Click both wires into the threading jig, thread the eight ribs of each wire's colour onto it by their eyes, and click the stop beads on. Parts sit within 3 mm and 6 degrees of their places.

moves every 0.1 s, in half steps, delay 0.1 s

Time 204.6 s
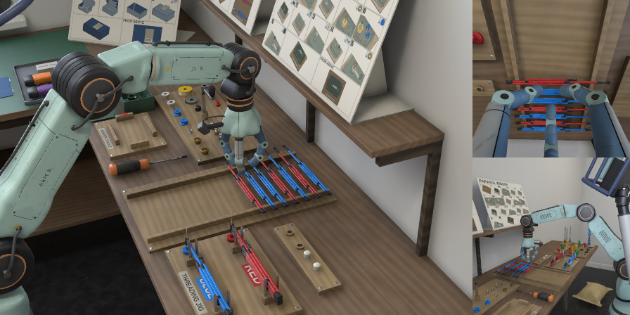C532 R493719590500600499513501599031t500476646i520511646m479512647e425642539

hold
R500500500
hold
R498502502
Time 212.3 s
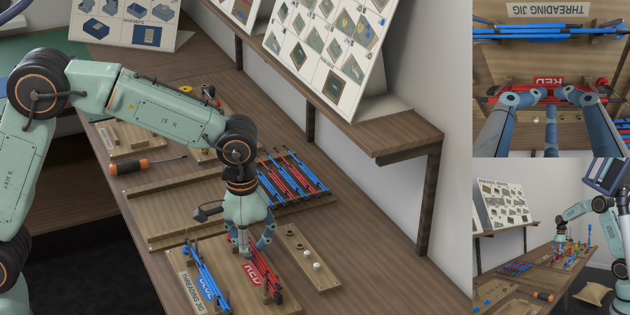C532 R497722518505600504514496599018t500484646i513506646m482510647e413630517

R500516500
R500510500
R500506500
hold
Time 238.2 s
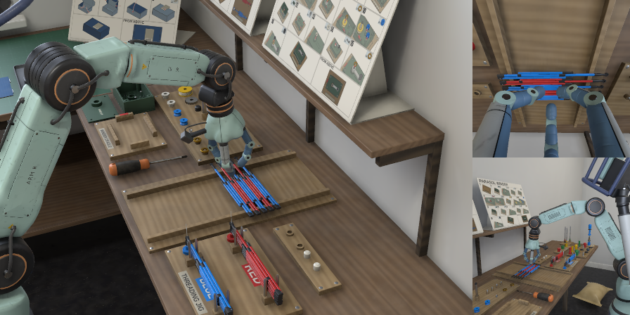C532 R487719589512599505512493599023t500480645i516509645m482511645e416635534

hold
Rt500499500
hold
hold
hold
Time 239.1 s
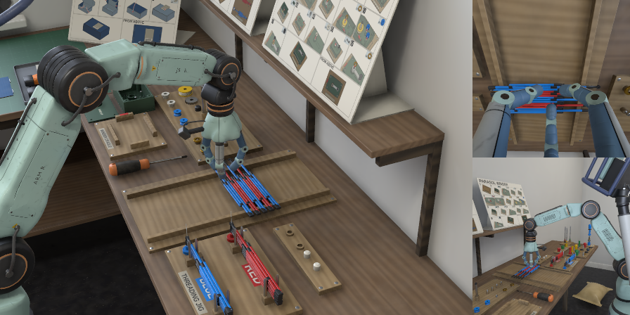C532 R481724593498600499512501599031t500476646i520512647m480512647e420638538

R469532541500500504500
R479524530500498504500
R490518515
R498518504
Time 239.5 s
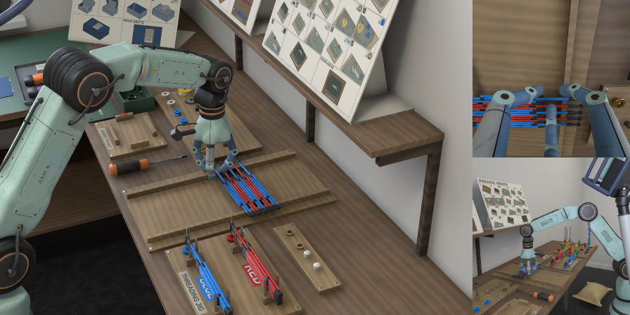C532 R475730601496600497511503599031t500476646i520512647m480512647e421641543

R496512498
R491504495500498500500
R477500489500490500500
R466500480500482500500
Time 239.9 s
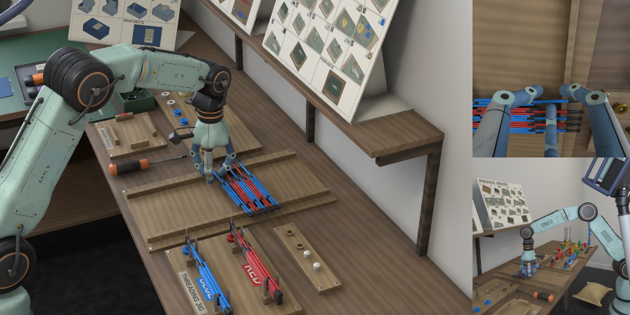C532 R474732601496600498510503599031t500476646i520512647m480512647e421641543

R463498474500478500500
R469498472500478502500
R494500481500478502500
R519502488500480500500
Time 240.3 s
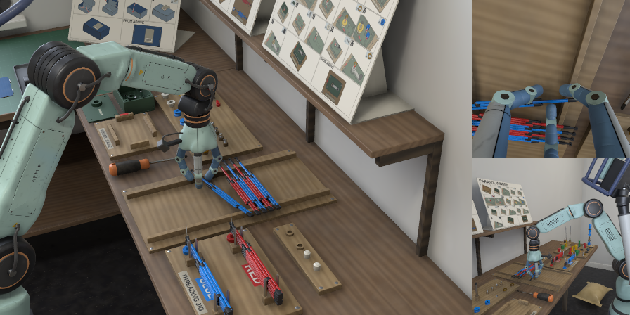C532 R467732595496600497493503600031t500476646i520512647m480512647e416636538

R532506482502488496500
R534510468505496493500
R537508454505500493500
R538504450
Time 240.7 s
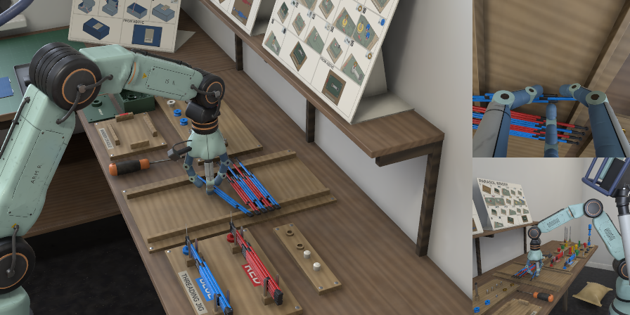C532 R474734590499600499486500599031t500476646i520512647m480512647e417636536

R526500467
hold
hold
hold
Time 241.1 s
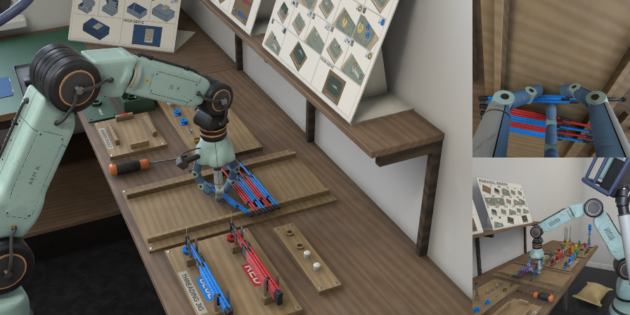C532 R478734584500600500486500599031t500476646i520512647m480512647e417636534

Rt500505500i495498500m505497500
R500502500
Rt500505500i495497500m505497500
Rt500505500i495497500m501500500
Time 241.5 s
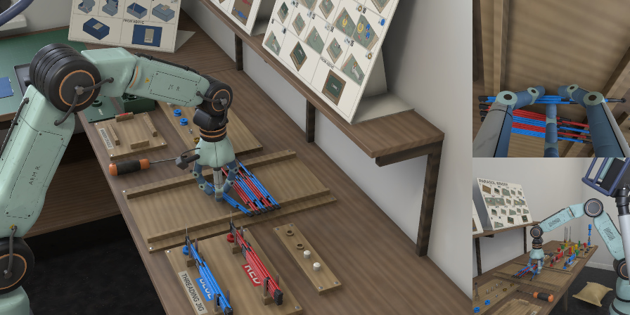C532 R478734584500600500486500599025t500480647i518510647m482510647e417636534

Rt500505500i500500499
Rt500506500
Rt500506500i501501500m501499499
Rt500507499
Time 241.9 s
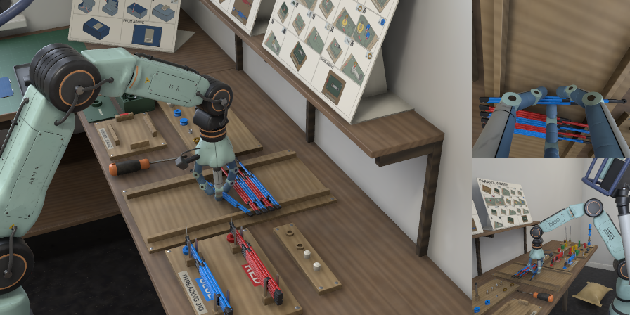C532 R478734584500600500486500599022t500484648i516509646m481512648e417636534

Rt500507499
Rt500508499
Rt500505499
Rt500504498i495497498m507494497
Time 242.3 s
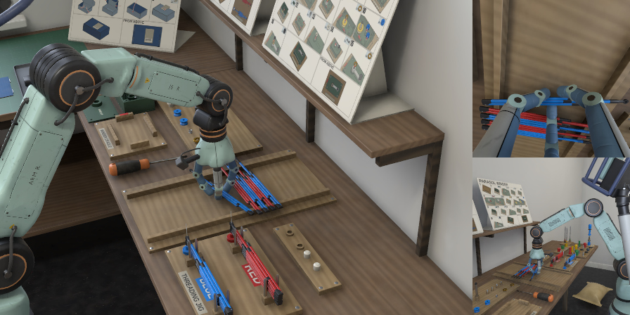C532 R478734584500600500486500599019t500490648i516509647m480513648e417636534

Rt500504497i493496497m510493496
Rm510493495
R500494500m508494496
R500480500i498500499
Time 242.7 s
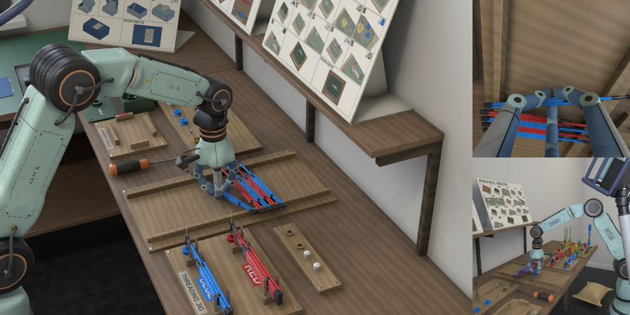C532 R478734584500600500486500599014t500490647i512506645m481513647e417636534

R500460498
R500440496
R498428484500502500500i499502500m507493497
R498422462500506500500
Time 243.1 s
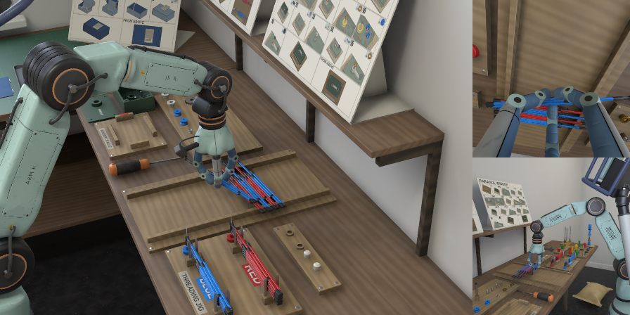C532 R478726584501600500486500599014t500490647i512506645m481513647e415634532

R497438435500510500500
R496464411500510498500
R493488399500510498500i498501500m507492497
R494496395500510498500
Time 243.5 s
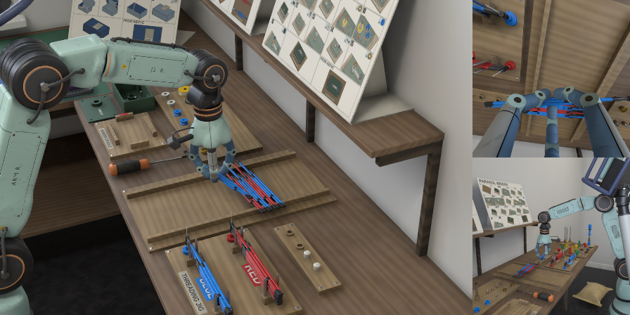C532 R478713568502600501493499600015t500490647i512507645m481513648e407629524

R494498395500510498500
R494500395498512498500
R494500395498512498500
R494500395498510500500
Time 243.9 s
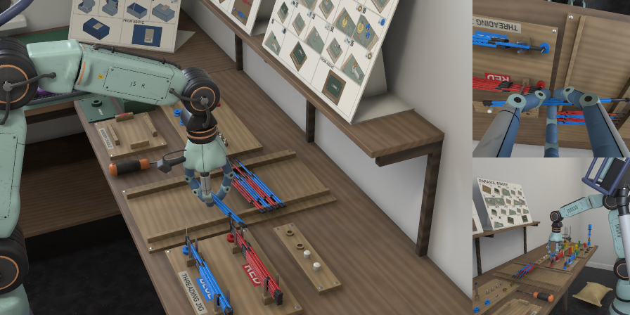C532 R476713545504600502501498600015t500490647i511507645m480512648e397625517

R494502395498510500500
R496506397498512498500
R495512403500512498500i499502500m508492496
R494518413500510498500
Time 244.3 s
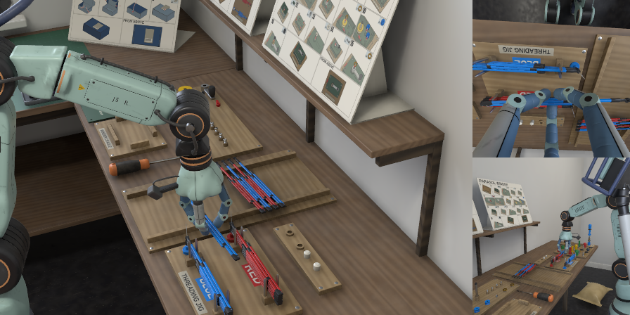C532 R475713525505600502508497600015t500490647i511507645m480512648e391623517

R496518433498508498500
R497514453
R499510474
hold
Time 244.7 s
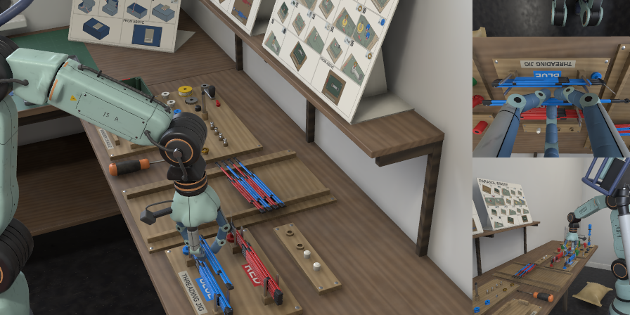C532 R474717509506600503514496599015t500490647i511507645m480512648e390623518

hold
hold
R501500492
R500500486502500502500
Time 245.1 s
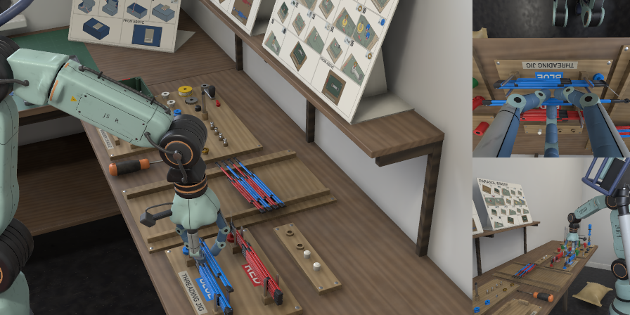C532 R474717509506600502514497599015t500490647i511507645m480512648e390623518

R499500490
hold
hold
R500502500
R500504500
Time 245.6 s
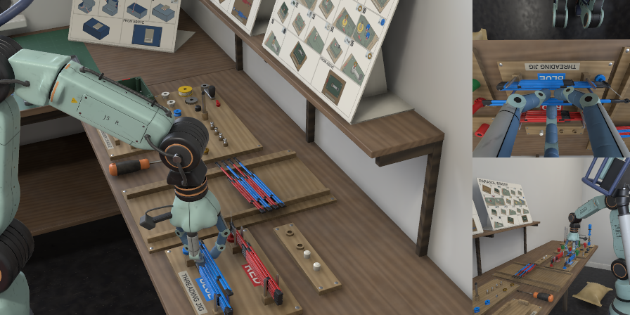C532 R474717507505600503514496599015t500490647i511507645m480512648e391624518

R500506500
R500506500
R500508500
R500508500
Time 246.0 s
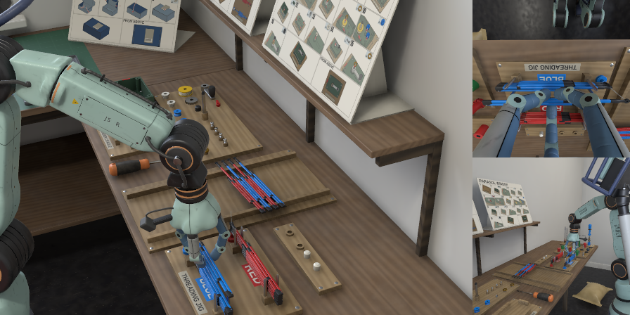C532 R474719507505600503514496599015t500490647i511507645m480512648e392624518

R500510500
R500510500
R500506500
hold
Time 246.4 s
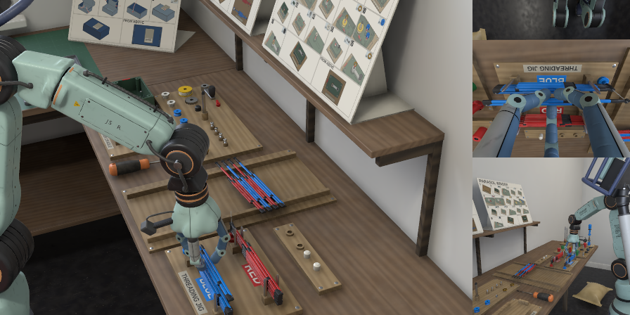C532 R474720507505600503514496599015t500490647i511507645m480512648e392624517

Rt499504498i500502500m509493495
hold
hold
R498502498500502500500
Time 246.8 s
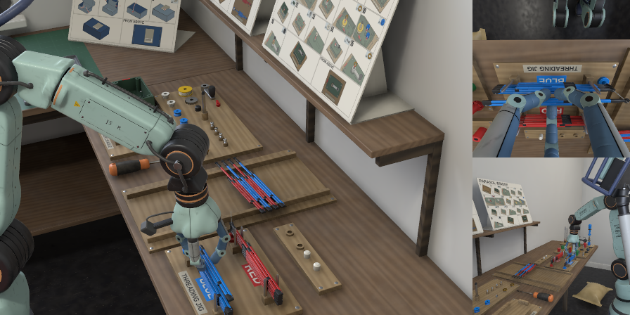C532 R474721507505600503514496599015t500490647i512508645m481512647e393624517

R496504498500504500500
R498512500
R500518500
R500522500
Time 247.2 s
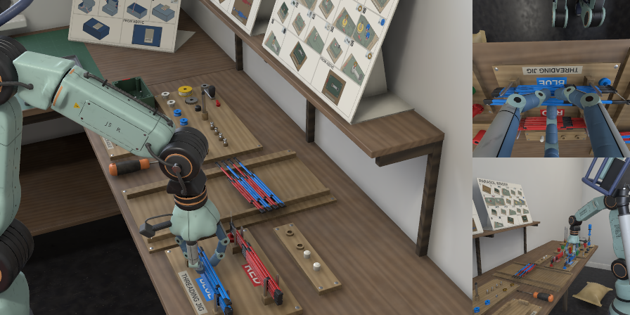C532 R474723507505600503516496599015t500490647i512508645m481512647e393624517

R500522500
R500518500
R500512500
hold
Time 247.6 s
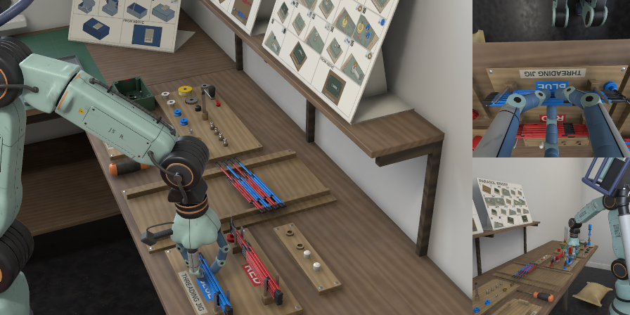C532 R474727507505600503516496599015t500490647i512508645m481512647e395624517

hold
hold
Rt500502499i499500500m505496498
Rt500501500i499500500m501500500
Rt500498500i502501500m498501500
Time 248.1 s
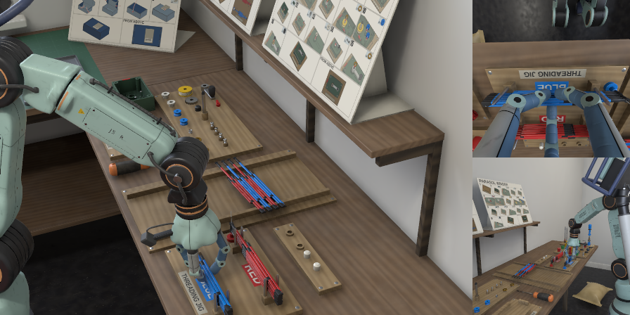C532 R474727507505600503516496599015t500490647i512508645m480512647e395624517

Rt500496500i504503500m497502500
Rt500485499i509505500m493503499
Rt500485499i507503501
Rt500491500m498500499
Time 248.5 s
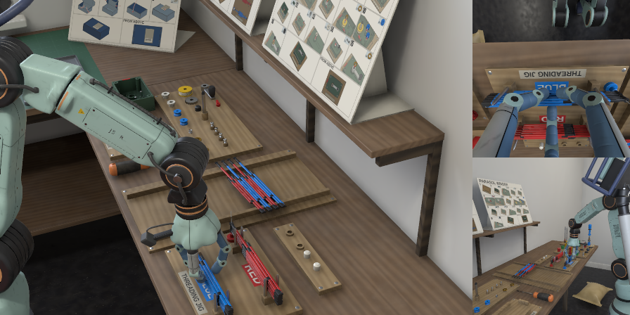C532 R474727507505600503516496599021t500487647i514509645m478514647e395624517

Rm503497500
Rm506496500
Rt500501500
R500486500
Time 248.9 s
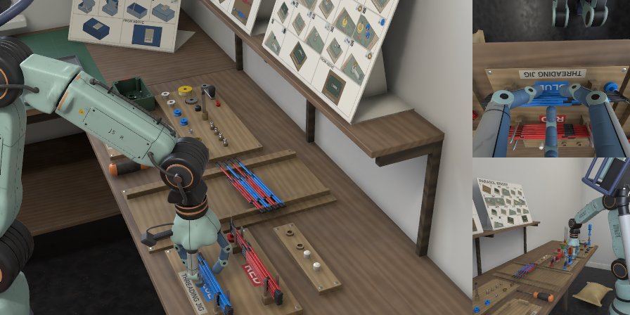C532 R474727507505600503516496599034t500475647i520512646m477514647e395624517

R500466500
R501446510
R507432529
R512442556500498500500
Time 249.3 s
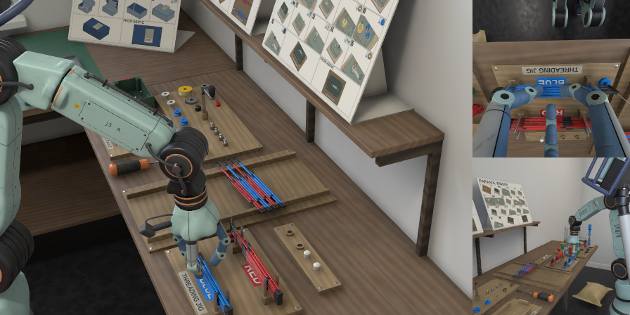C532 R474720508505600503516496599031t500476646i520512646m479512647e392624518

R519472585500496502500
R521494599500496502500
R523502603500496502500
R523502603500496502500
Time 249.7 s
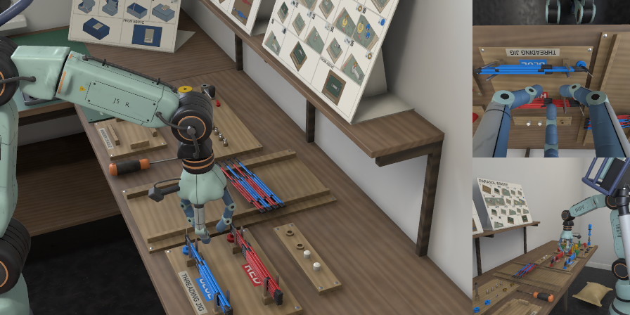C532 R477712521505600502514497599031t500476646i520512646m479512647e392624517

R522502605502494502500
R522502605502494502500
R522502605
R523504603500496500500
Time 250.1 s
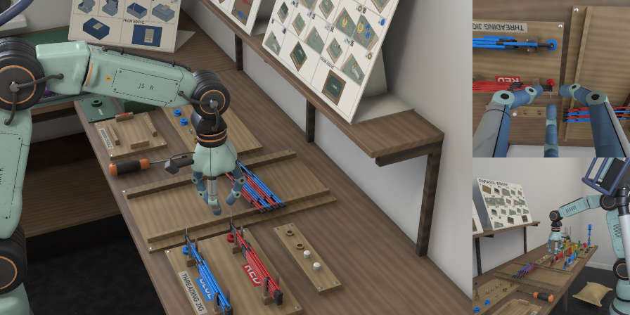C532 R482712546503600501510499599031t500476646i520512646m479512647e402626519

R523504603500494502500
R523504603502494502500
R523506603502496502500
R519514597500496502500
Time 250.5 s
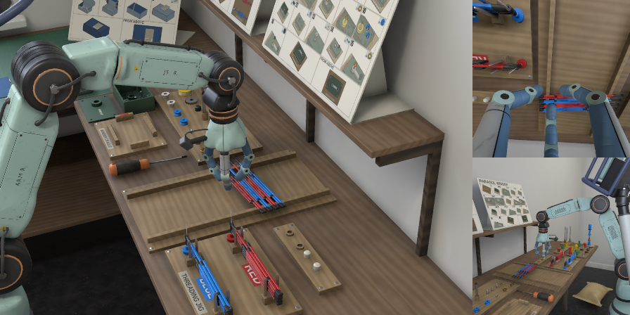C532 R486713566501600500507500600031t500476646i520512646m479512647e413631527

R519528585500496500500
R514534568502496500500
R509530547
R505518527
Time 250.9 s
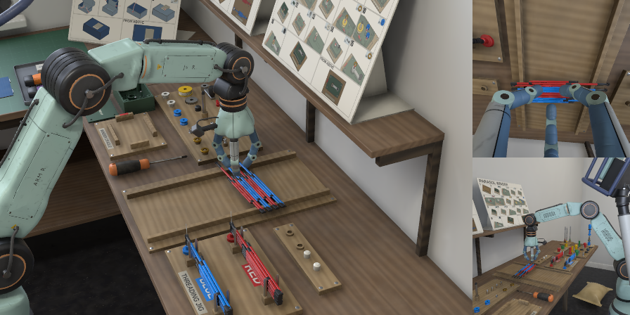C532 R490717586500600499504501600031t500476646i520512646m479512647e422639537

R503508508
hold
hold
R500500500
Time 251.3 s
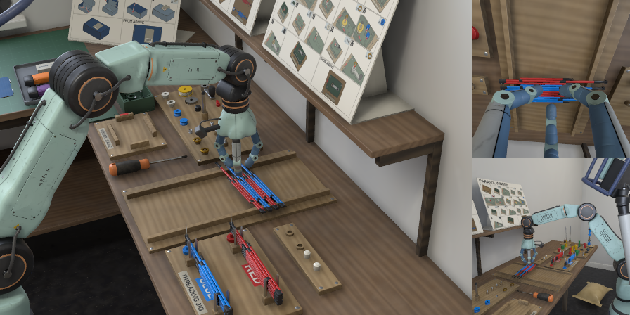C532 R491720591500600500504500600031t500476646i520512646m479512647e424641539

R493506509
R477520526498500502500
R463530538498500504500
R456538547497502506500
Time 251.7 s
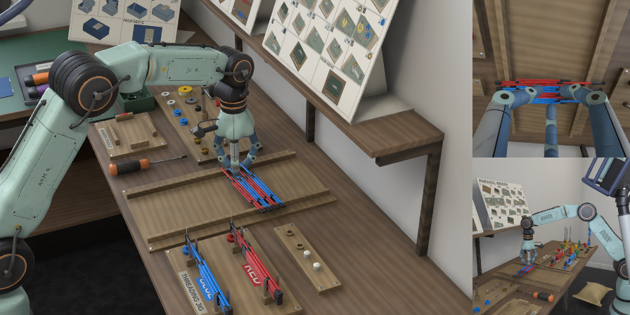C532 R489722593500600499504501600031t500476646i520512646m479512647e423642540

R459536546
R468528535500500504500
R482518518500500504500
R493520509
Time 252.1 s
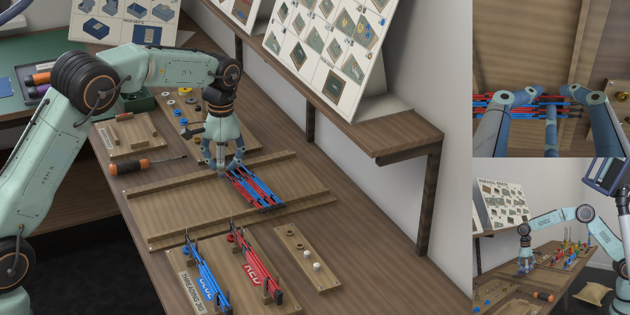C532 R481729601497600497504503600031t500476646i520512646m479512647e423644545

R498516502
R494508497
R485500490500496500500
R472498481500486500500
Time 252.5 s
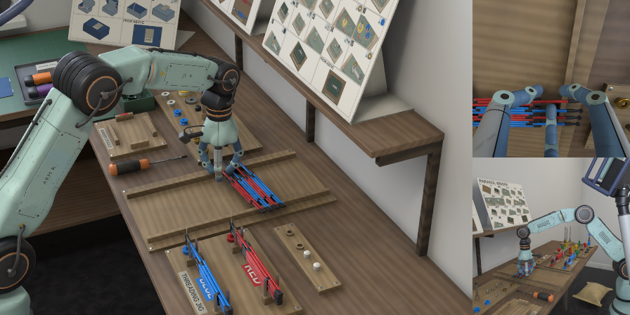C532 R479732603496600497504503600031t500476646i520512646m479512647e424644546

R465498474500478500500
R465498472500476500500
R483500476500478500500
R508500487500478500500
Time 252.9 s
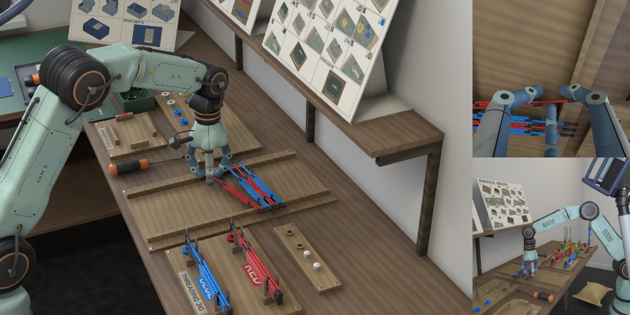C532 R472732598496600497491503600031t500476646i520512646m479512647e419639541

R528504487500484498500
R535510476505492494500
R539510462507498495500
R544504451
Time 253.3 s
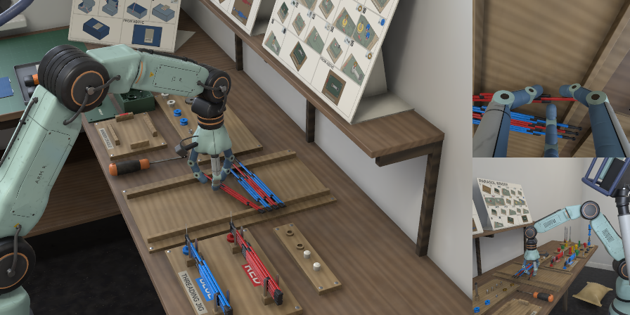C532 R476733594498600498479502598031t500476646i520512646m479512647e419639539

R537502460500500498500
R518502480
hold
hold
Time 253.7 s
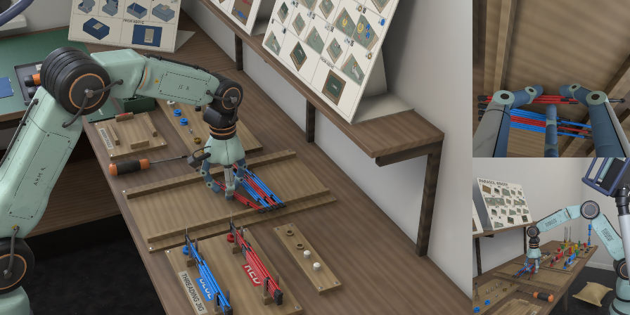C532 R484734586500600500479500598031t500476646i520512646m479512647e421638536

hold
Rt500505500i497498500m504497500
hold
Rt500505500i497498500m505497500
Rt500505500i497498501m501500500
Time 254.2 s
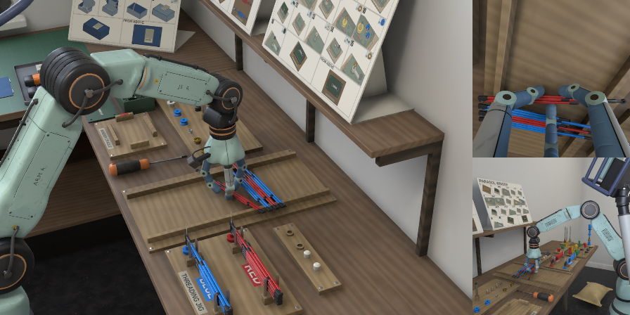C532 R484734586500600500479500598026t500480647i518511646m482510647e421638536

Rt500505500i497498501
Rt500506499i496498500m500500499
Rt500506499i495497499
Rt500506499i495497499
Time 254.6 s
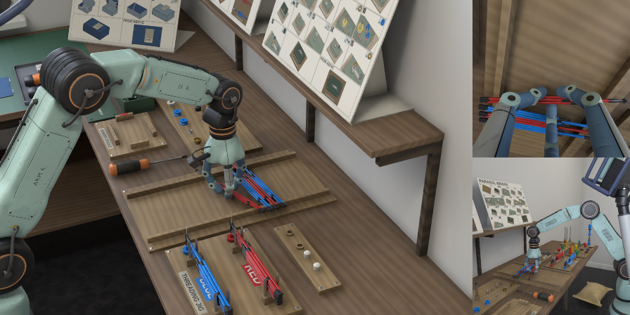C532 R484734586500600500479500598021t500484647i515509647m481512647e421638536

Rt500505500i495497500
Rt500505500i496498500
Rt500506500i499500500m502498499
Rt500507499
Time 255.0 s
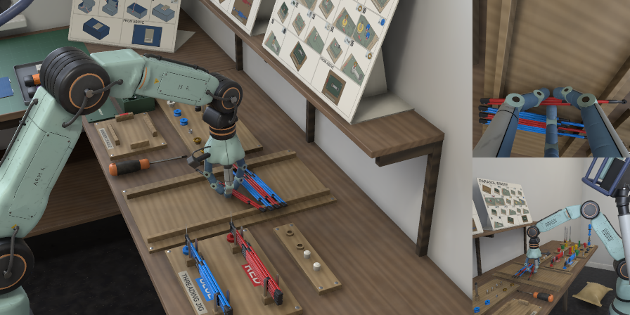C532 R483734586500600500479500598015t500488647i510505647m480512647e421638536

Rt500503498i497499499m504497498
Rt500505497i493496497m508494497
R500492500t500505497
R500480500
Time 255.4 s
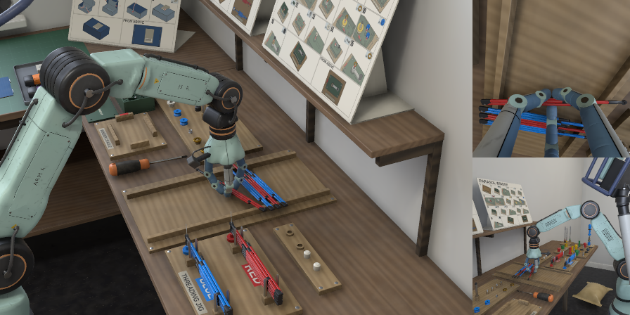C532 R484734586500600500479500598012t500491647i508504646m479513647e421638536

R500460498
R500436496
R504422480500504500500
R509424455500510498500
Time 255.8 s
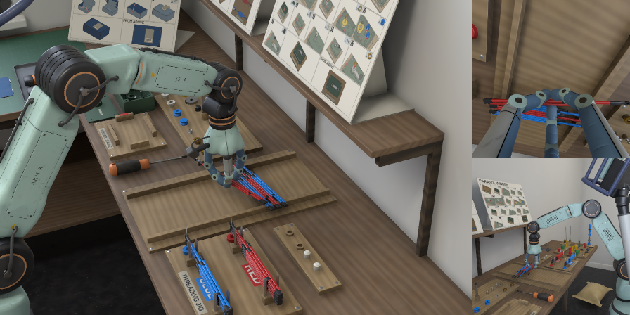C532 R484727586500600500479500598011t500492647i507503646m479513648e418636535

R517440425500514498500
R519470406500516498500
R520492396500516498500
R522498392500516498500
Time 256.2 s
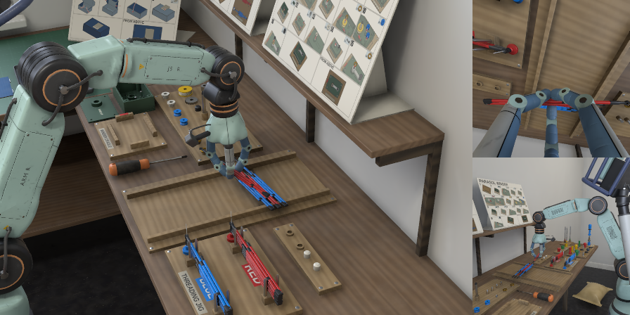C532 R486713574502600500487500599011t500492647i507503646m479513648e413632527

R522498392500514498500
R520500392500514498500
R520502392500516498500
R523504390500516498500
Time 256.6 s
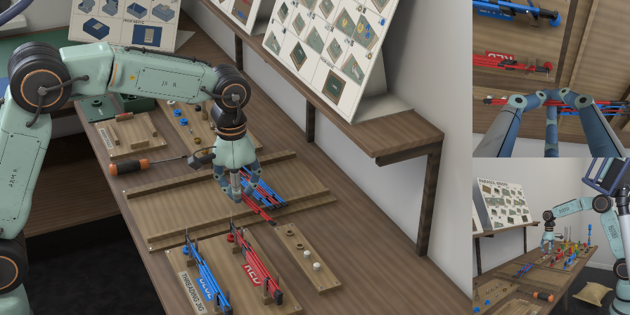C532 R491713550503600502498498600011t500492647i507503646m479513648e409629521

R520512396500516498500
R516518411498516496500
R514518431498512498500
R509514453
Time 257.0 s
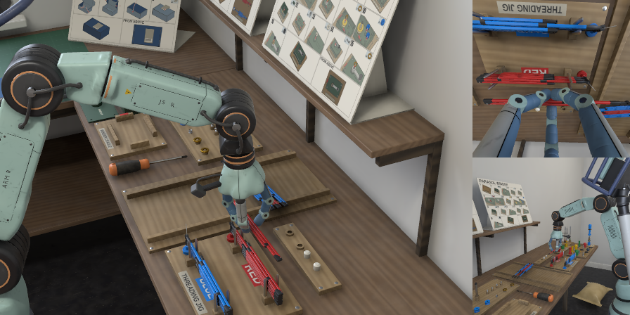C532 R496715525505600503512497599011t500492647i507503646m479513648e409629518

R507510475
R501504490
hold
hold
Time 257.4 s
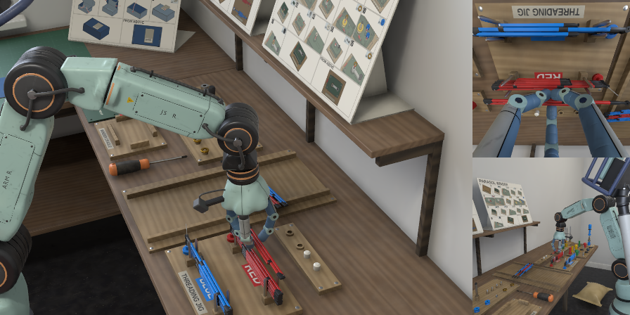C532 R497717519505600502514497599011t500492647i507503646m479513648e411629517

hold
R498498496496500498500
R497498492494500497500
R497498494496500498500
